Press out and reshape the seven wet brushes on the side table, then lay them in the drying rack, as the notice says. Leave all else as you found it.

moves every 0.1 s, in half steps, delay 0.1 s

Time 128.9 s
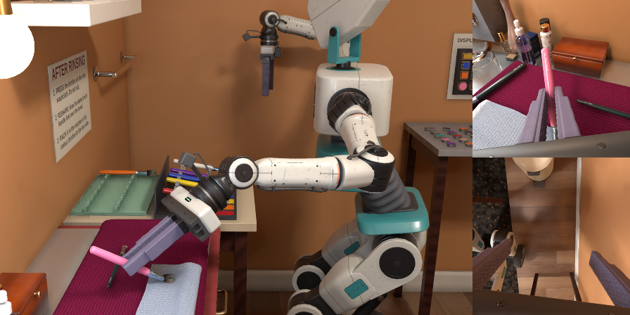C517 R531595783500600500517500598128e602546799 L451619476426553458451500587013e570590533

hold
hold
hold
hold
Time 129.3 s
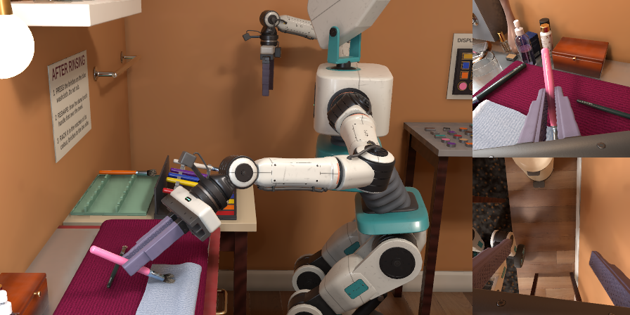C517 R531595783500600500517500598128e602546799 L451619476426553458451500587013e570590533

hold
hold
hold
hold
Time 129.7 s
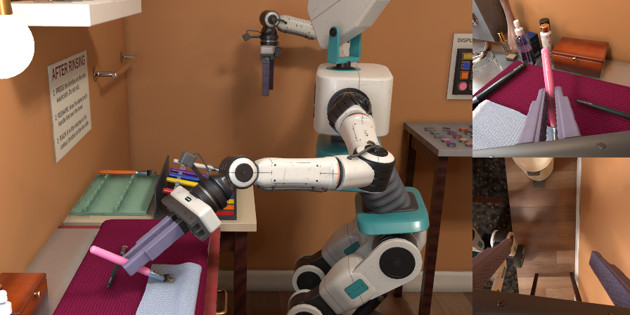C517 R531595783500600500517500598128e602546799 L451619476426553458451500587013e570590533

hold
hold
hold
hold
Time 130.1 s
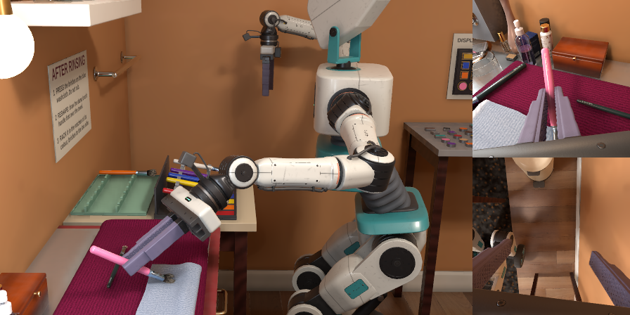C517 R531595783500600500517500598128e602546799 L451619476426553458451500587013e570590533

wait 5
L500488500
L499476498
L500484496
L501500488
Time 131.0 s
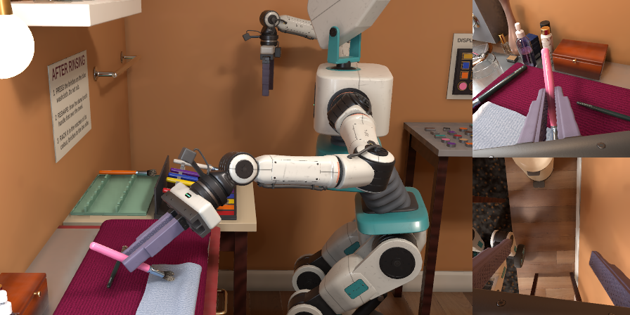C517 R531595783500600500517500598128e602546799 L451616476426553458451500587013e570589533

L501514488
L500518496
L499512498
hold
